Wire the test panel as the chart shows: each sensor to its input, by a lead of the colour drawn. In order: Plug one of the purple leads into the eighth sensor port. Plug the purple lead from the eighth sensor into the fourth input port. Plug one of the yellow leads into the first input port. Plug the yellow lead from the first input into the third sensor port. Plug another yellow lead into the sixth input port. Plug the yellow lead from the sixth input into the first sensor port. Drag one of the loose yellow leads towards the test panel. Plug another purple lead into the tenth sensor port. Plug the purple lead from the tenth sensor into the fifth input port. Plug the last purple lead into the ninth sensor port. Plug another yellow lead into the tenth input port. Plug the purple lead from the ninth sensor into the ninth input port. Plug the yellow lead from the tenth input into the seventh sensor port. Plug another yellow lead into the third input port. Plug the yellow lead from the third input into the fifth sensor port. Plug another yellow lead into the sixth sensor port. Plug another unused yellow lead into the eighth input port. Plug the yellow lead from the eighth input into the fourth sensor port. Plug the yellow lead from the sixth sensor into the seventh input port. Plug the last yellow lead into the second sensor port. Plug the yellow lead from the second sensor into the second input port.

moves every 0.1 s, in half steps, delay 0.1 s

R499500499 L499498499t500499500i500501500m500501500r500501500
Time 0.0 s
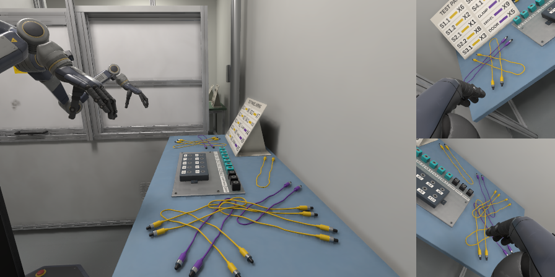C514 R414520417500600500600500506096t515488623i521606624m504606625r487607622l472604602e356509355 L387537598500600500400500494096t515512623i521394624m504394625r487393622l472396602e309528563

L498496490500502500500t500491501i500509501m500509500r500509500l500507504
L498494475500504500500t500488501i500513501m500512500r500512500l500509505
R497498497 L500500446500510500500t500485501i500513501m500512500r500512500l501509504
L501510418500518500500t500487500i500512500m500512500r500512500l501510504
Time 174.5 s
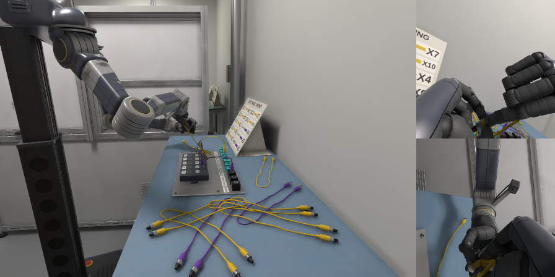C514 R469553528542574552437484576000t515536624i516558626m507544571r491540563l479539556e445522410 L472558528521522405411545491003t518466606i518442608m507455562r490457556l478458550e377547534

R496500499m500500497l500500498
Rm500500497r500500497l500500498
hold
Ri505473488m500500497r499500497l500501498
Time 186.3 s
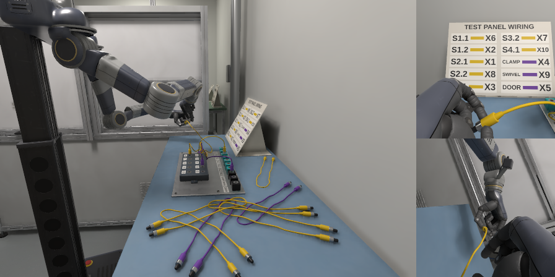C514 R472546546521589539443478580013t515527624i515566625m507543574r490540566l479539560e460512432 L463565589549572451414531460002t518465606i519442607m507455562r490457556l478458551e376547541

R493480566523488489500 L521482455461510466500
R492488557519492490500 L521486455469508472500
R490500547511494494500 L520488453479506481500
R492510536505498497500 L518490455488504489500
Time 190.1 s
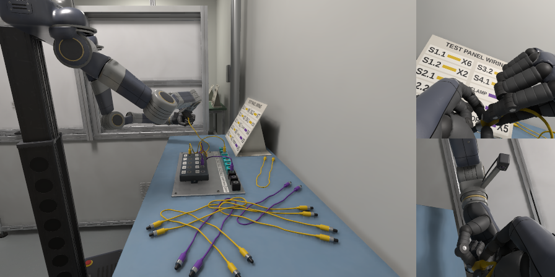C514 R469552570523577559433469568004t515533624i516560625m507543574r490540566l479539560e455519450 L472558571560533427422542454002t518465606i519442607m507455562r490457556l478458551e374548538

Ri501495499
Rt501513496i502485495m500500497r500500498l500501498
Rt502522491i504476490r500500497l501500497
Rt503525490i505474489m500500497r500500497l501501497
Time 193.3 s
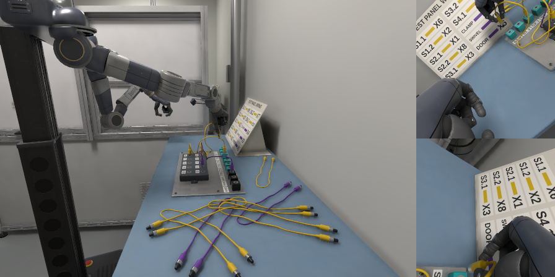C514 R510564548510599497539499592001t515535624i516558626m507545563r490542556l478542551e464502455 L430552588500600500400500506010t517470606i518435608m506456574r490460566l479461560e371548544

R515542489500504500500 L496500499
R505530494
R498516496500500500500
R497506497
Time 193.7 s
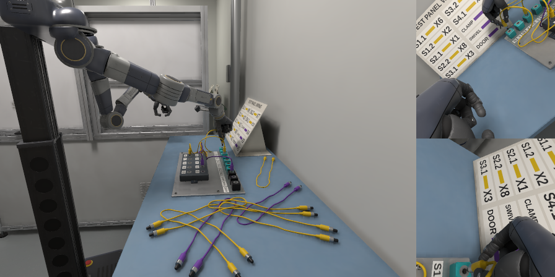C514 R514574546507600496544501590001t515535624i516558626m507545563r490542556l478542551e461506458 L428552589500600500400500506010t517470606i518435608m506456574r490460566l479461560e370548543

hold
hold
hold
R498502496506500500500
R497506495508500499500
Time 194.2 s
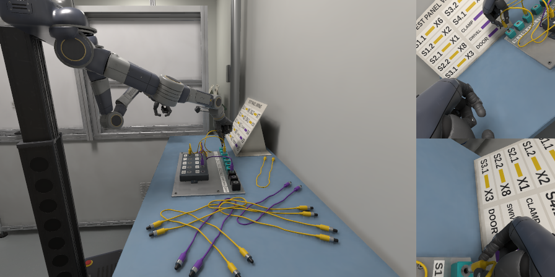C514 R514575546507600496544501590001t515535624i516558626m507545563r490542556l478542551e461506459 L428552589500600500400500506010t517470606i518435608m506456574r490460566l479461560e371548543

R497506495507500498500
R498504496
R497506497500500500500
R497506500
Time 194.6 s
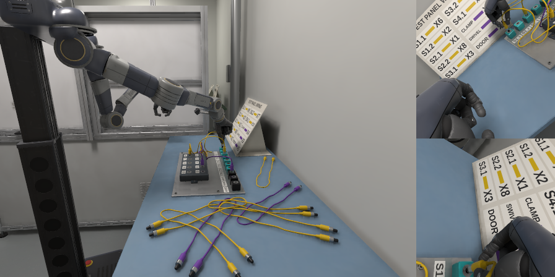C514 R514576545508600500544496590001t515535624i516558626m507545563r490542556l478542551e461509456 L428552589500600500400500506010t517470606i518435608m506456574r490460566l479461560e371548543

R499504499
hold
R497502497
hold
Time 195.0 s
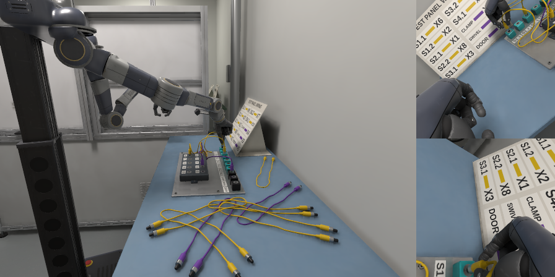C514 R514577545507600500544497590001t515535624i516557626m507545563r490542556l478542551e460509457 L428552589500600500400500506010t517470606i518435608m506456574r490460566l479461560e371548543

hold
R499504499
R499506499
R497506497
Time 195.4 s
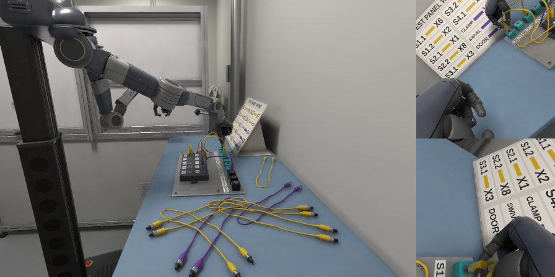C514 R514577545507600500544497590001t515535624i516557626m507545563r490542556l478542551e460509457 L428552589500600500400500506010t517470606i518435608m506456574r490460566l479461560e371548543

R497508497
hold
hold
hold
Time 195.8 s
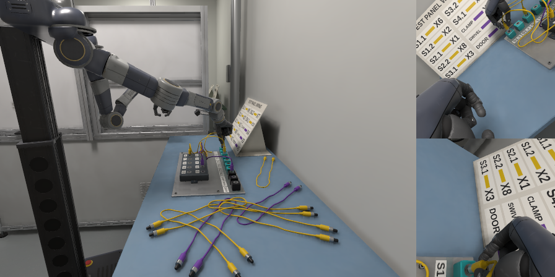C514 R514578545507600500544497590001t514535624i516557626m507545563r490542556l478542551e460509457 L428552589500600500400500506010t517470606i518435608m506456574r490460566l479461560e371548543

R497508497
R496510496
R496514496
R497520495
R497522495
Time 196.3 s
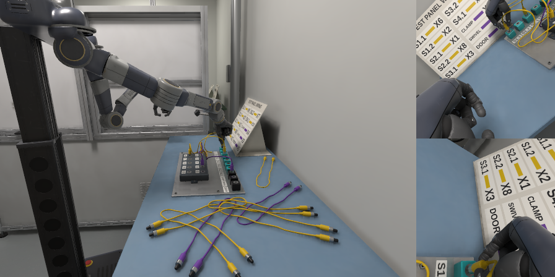C514 R514578545508600501544496590001t514535624i516557626m507545563r490542556l478542551e460509457 L428552589500600500400500506010t517470606i518435608m506456574r490460566l479461560e371548543

R496524496
R494526495
R495526493
R495526493
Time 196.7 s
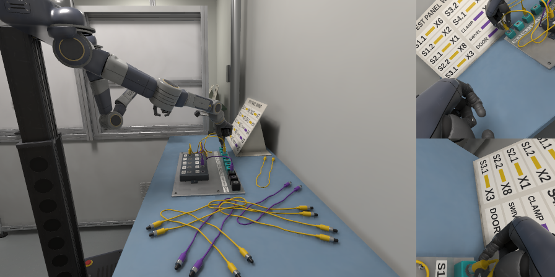C514 R514579546508600501544495590001t514535624i516557625m507545563r490542556l478542551e459510458 L428552588500600500400500506010t517470606i518435608m506456574r490460566l479461560e371548543

hold
hold
R497512495
R497506495r499501500
R497506495t503518493i503482492m500500502r500500501l500499501
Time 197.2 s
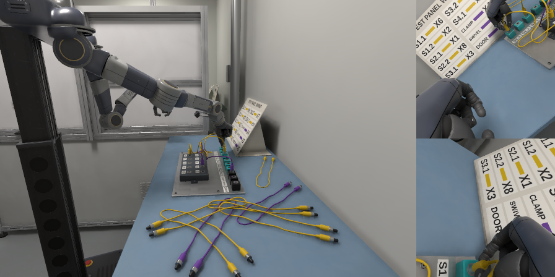C514 R514580545508600501544496590001t513535624i516557625m507545563r490542556l478542551e459510458 L428552588500600500400500506010t517470606i518435608m506456574r490460566l479461560e371548543

Rt502505498i500496498m499499507r500498506l501498505
Rt501496500i499506500m499500507l501497506
Rt501494500i499507500m500499508l501498506
Rt501494501i499506500r500500502
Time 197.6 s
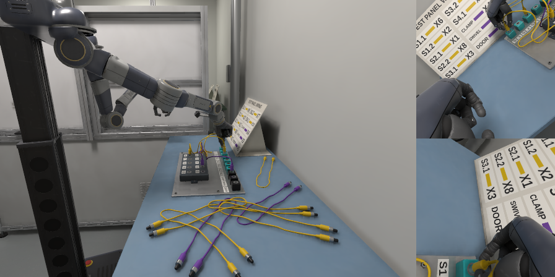C514 R514580545507600500544496590003t514534624i516560625m506544568r490540561l479540555e459510458 L428552589500600500400500506010t517470606i518435608m506456574r490460566l479461560e371548543

Rt501497500m500499504r500500502
Ri500501500m500500502r500500502l500500502
R496494499t500501500r500500502
R497486497i500499500r500500502
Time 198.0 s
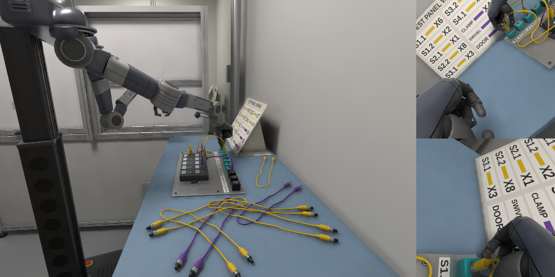C514 R514581545507600500544497590010t515529624i515565625m506543574r490540564l479539559e459510457 L429552589500600500400500506010t517470606i518435608m506456574r490460566l479461560e371548543

R499474499r500500502
R499456499e515478489
R496438496e520470480
R490424478e521472458
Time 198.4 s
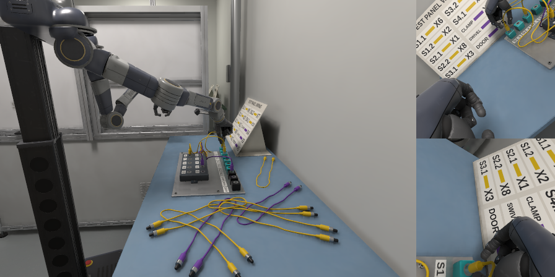C514 R514575545507600500544497590009t515530624i515564625m507543574r490540566l479539560e461508455 L428552589500600500400500506010t517470606i518435608m506456574r490460566l479461560e371548543

R483416456501502501500e520474432
R473426422500508503500
R464444396499512504500
R457462382499514504500
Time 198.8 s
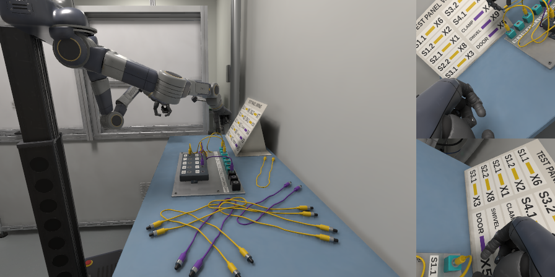C514 R511559536507600500547496588009t515530624i515564625m507543574r490540566l479539560e465503440 L428552589500600500400500506010t517470606i518435608m506456574r490460566l479461560e371548543

R456476378500514506500e472508384
R456484378500514506500e461508388
R456490378499514504500e448512395
R454494380499514504500e437512399
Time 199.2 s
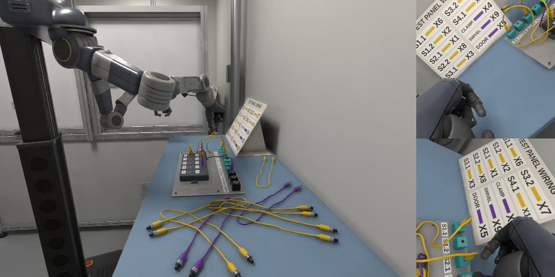C514 R502552510505600500556497583009t515530624i515564625m507543574r490540566l479539560e459504413 L428552588500600500400500506010t517470606i518435608m506456574r490460566l479461560e371548543

R456498378500514506500e426510403
R456500378500514506500e415508409
R456502381499512504500e407504418
R459502389499508504500e406498428
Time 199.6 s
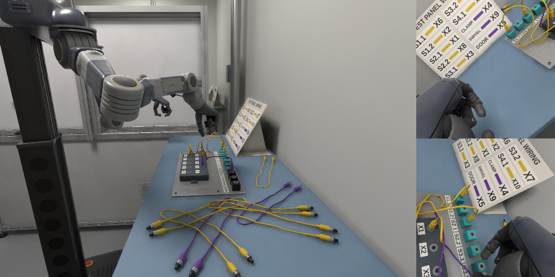C514 R492551483502600501565498576009t515530624i515564625m507543574r490540566l479539560e442507391 L429552588500600500400500506010t517470606i518435608m506456574r490460566l479461560e371548544

R461502399500506503500e409494440
R468502416
R476502433
R483502453499500501500
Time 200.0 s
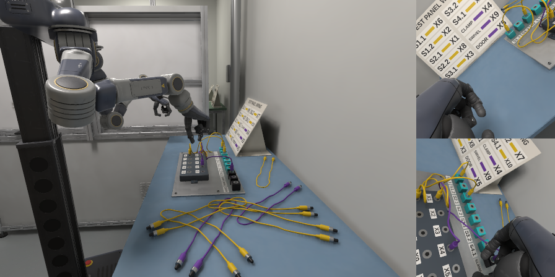C514 R484552461501600501569499573009t515530624i515564625m507543574r490540566l479539560e421506378 L428552588500600500400500506010t517470606i518435608m506456574r490460566l479461560e371548544

R488500471
hold
R497498497
hold
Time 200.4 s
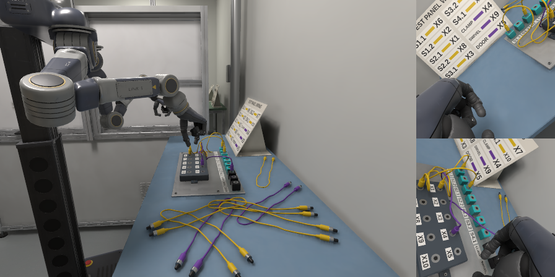C514 R482552454501600500569499573009t515530624i515564625m507543574r490540566l479539560e414505375 L429552588500600500400500506010t517470606i518435608m506456574r490460566l479461560e371548544

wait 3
R497500500
R499500501
hold
hold
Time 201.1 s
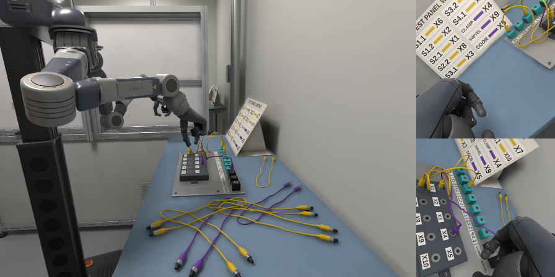C514 R482552454500600500569500573009t515530624i515564625m507543574r490540566l479539560e414505375 L429552588500600500400500506010t517470606i518435608m506456574r490460566l479461560e371548544

hold
Rt500498501i500502501
Rt500490502i499512502
Rt500476502i499526502
Rt500466499i500534498
Rt500469497i501527496
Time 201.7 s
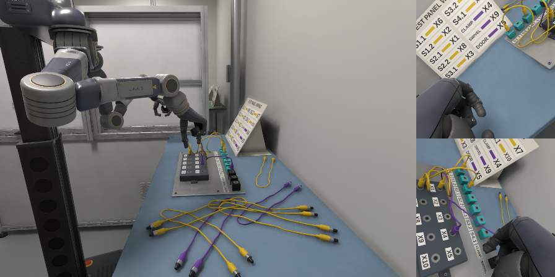C514 R482552454500600500569500573037t515513627i514585628m507543574r490540566l479539560e414505375 L429552588500600500400500506010t517470606i518435608m506456574r490460566l479461560e371548544

hold
hold
hold
hold
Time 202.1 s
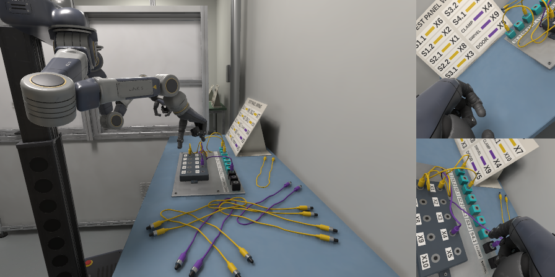C514 R482552454500600500569500573071t515488623i515605624m507543574r490540566l479539560e414505375 L429552588500600500400500506010t517470606i518435608m506456574r490460566l479461560e371548544

hold
Lt500502503i499497504
Lt500511512i497487513
Lt500523517i497472516
Lt501533513i499469510
Lt500526506i500476502
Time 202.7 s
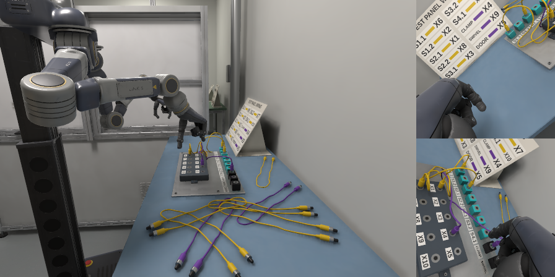C514 R482552454500600500569500573071t515488623i515605624m507543574r490540566l479539560e414505375 L429552588500600500400500506039t518488622i514412624m506456574r490460566l479461560e371548544

Lt499517500
Lt497508498i500495499
hold
hold
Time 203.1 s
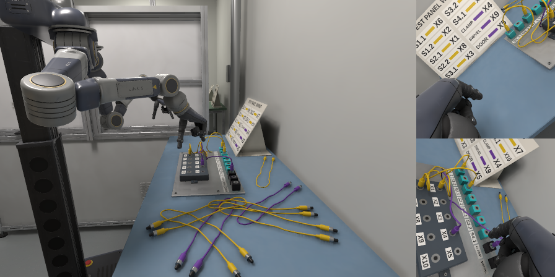C514 R482552454500600500569500573071t515488623i515605624m507543574r490540566l479539560e414505375 L429552588500600500400500506071t516511623i515394624m506456574r490460566l479461560e371548544

hold
R503500500t500510501i500496501 Lt500491501i500504501
R508502499t500516501i500489501 Lt500483502i500512502
R520504499499502499500t500516496i500488501 Lt500484501i500512501
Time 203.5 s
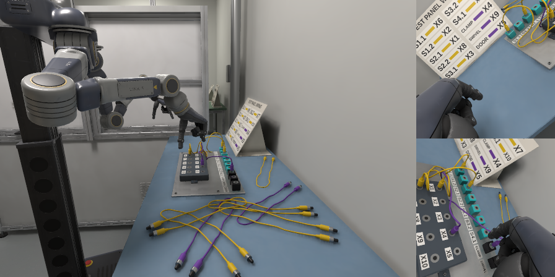C514 R483552454500600500569500573064t515494624i515602625m507543574r490540566l479539560e415505375 L429552588500600500400500506065t515506624i515397624m506456574r490460566l479461560e371548544

R530508497t500514489i500487494 Lt500488500i500513500
R541512496497504497500t501512484i500487487 Lt500489500i500512500
R551514497496508496500t501510487i501488483 Lt500487500i500513500
R559516496494510495500t501513493i501490489e539500516 Lt500487500i500513500
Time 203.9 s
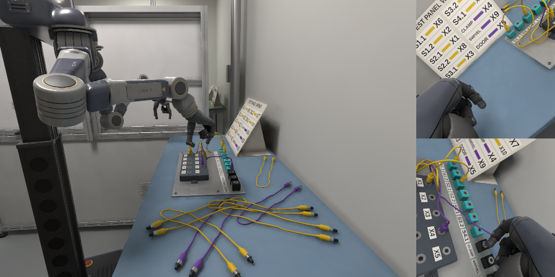C514 R491555453502600498571500571034t516514611i515582616m507543574r490540566l479539560e419506376 L429552588500600500400500506038t515489625i515415625m506456574r490460566l479461560e371548544

R563518495494510492500i501490495e541500520 Lt500490500i500512500
R566520495492508491500t500504499i501490499 Lt500492500i500512500
R566522495493510493500i501495500 Lt500500499i500503500
R565522496493510493500t500499500i500496500 Lt501491498i502510498m500500498r500500498l500500498
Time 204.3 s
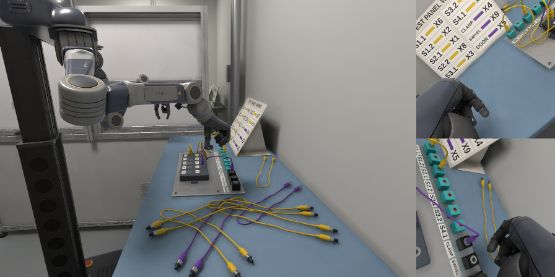C514 R506559451506600493575500566018t516523606i517569608m507543574r490540566l479539560e428506381 L429552588500600500400500506018t515476625i515430625m506456574r490460566l479461560e371548543

R563522495491510492500i500498500 Lt500499500i500501500m499500500r499500500l501500500
R565526493491510492500t501503500 Lt501492498i501509498m500500499r500500499l500500499
R566526495494510492500t501502500e542502534 Lt499501501i499499501m500500501r500500501l500500501
R565528496493508493500t501504499i501496499m500500499r500500499l500500499e542498534 Lt500495499i500504499r501500500l500499500
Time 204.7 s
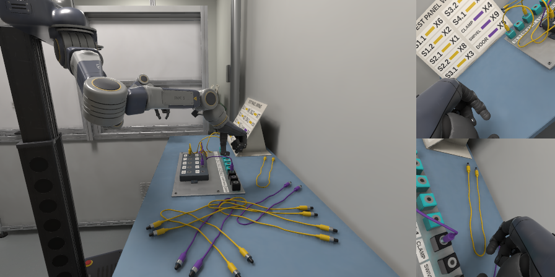C514 R519565450509599487580501560017t517524607i517567608m507543574r490540566l479539560e437508388 L429552588500600500400500506012t516472624i516435625m506456573r490460565l479461559e371548543

R561528495493508493500t500502500i500499500m499500500r499500500l501500500e541500539 Lt501487497i502512497m500500498r500499498l500499498
R558528495494508495500t500503499i500497499m500500499r500500499l500500499 Lt500502501i500498501m500500501r500500501l501500500
R552530495494508495500t500501500i500502500m500500501r500500501l500501500 Lr500500501l500501501
R546530496494506495500l500501500 Li498491502
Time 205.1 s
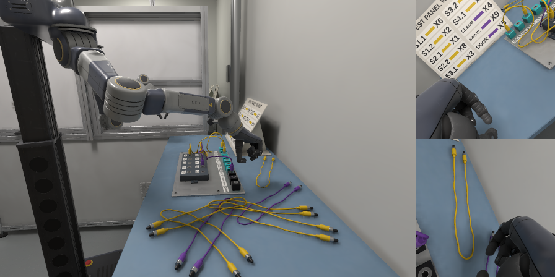C514 R535572449511598481584501554011t517528606i518564607m506543574r490540566l479539559e446508396 L429552588500600500400500506004t516467623i516439624m506456573r490460565l479461559e371548543

R538530496497504495500l500500501
R528528498
R521526497499502499500
R515522498
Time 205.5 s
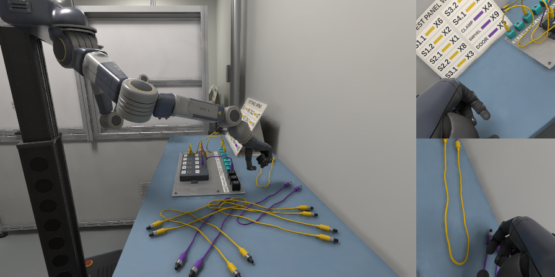C514 R543579448513597478585500552012t517528606i518566607m506543575r490540567l478539560e450509403 L429552588500600500400500506013t515473625i515434625m506456575r490460566l478461559e370548543

R508520499
R501514501
R497508500
R497504500
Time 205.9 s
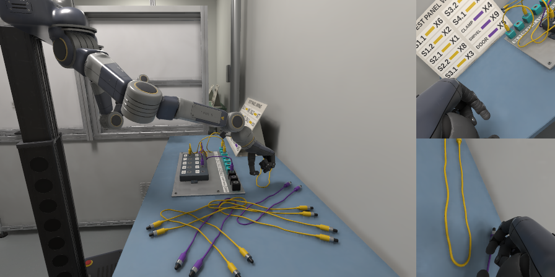C514 R546583448513597478586501552012t517528606i518566607m506543575r490540567l478539560e452511407 L429552588500600500400500506013t515473625i515434625m506456575r490460566l478461559e370548543

hold
R497498500
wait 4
L496500502
hold
hold
hold
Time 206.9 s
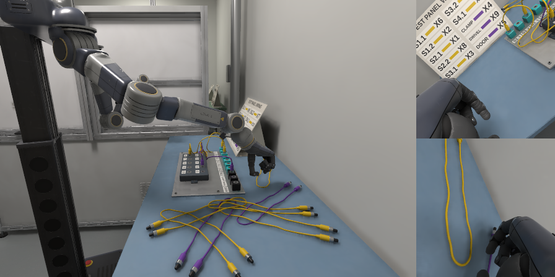C514 R546584448513597478586500552012t517528606i518566607m506543575r490540567l478539560e452511408 L428552589500600500400500506013t515473625i515434625m506456575r490460566l478461559e370548543

R497510500
R499522499
R497534500
R499540501
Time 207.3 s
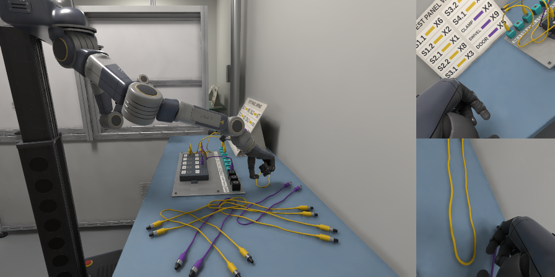C514 R546587447513597478586500552012t517528606i518566607m506543575r490540567l478539560e452512409 L428552589500600500400500506013t515473625i515434625m506456575r490460566l478461559e370548543

R497538500e506510521
R497530500e505506518
R497522500
R496514502
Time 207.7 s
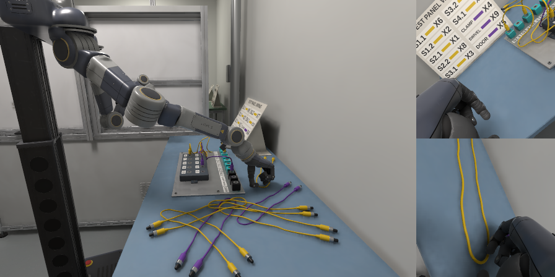C514 R546595447513597478586501552012t517528606i518566607m506543575r490540567l478539560e453514413 L428552589500600500400500506013t515473625i515434625m506456575r490460566l478461559e371548543

R497508500
hold
Ri499501501
Rt500504500i500497501
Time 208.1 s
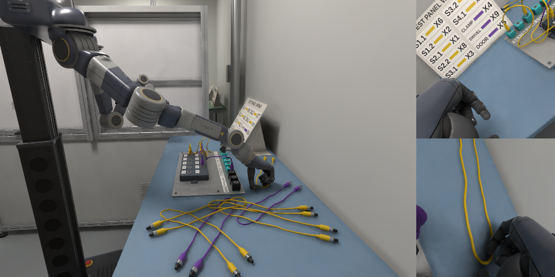C514 R546597448513597478586500552012t517528606i518566606m506543575r490540567l478539560e453515414 L428552589500600500400500506013t515473625i515434625m506456575r490460566l478461559e371548543

hold
Rt500504500i500496501
Ri500496501
Rt500502500i500496501
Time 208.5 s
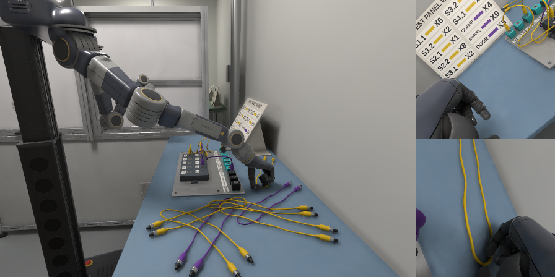C514 R546597448513597478586500552007t517532606i518563607m506543575r490540567l478539560e453515414 L428552589500600500400500506013t515473625i515434625m506456575r490460566l478461559e371548543

Rt500502500i500496501
Rt500502500i500496501
Rt500503501i500496501
Rt500503500i500496500
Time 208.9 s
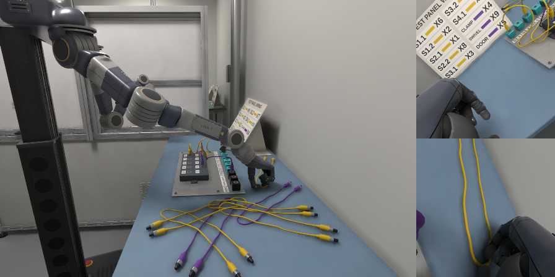C514 R546597448513597478586500552002t517534606i518559607m506543575r490540567l478539560e453515414 L428552589500600500400500506013t515473625i515434625m506456575r490460566l478461559e371548543

Ri500496501
Rt500502500i500496501
Rt500502500i500496500
Rt500503500i500496500
